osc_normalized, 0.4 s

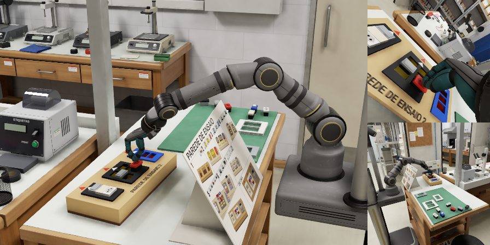R 620 205 102, -1 -1 -100, 100 -9 -1, 0, tips 13 36 102, 17 44 104, 3 46 104. Base. Camera 17 1475 793, 30 -87 -38, -95 -33 0

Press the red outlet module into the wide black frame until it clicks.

[-0.003, 0.001, -0.061, 0.010, -0.007, 0.000, 0.91, -0.007, -0.048, 0.023, 0.003, 0.026, 0.015, 0.000, 0.010, 0.006, 0.000, 0.000, 0.000]
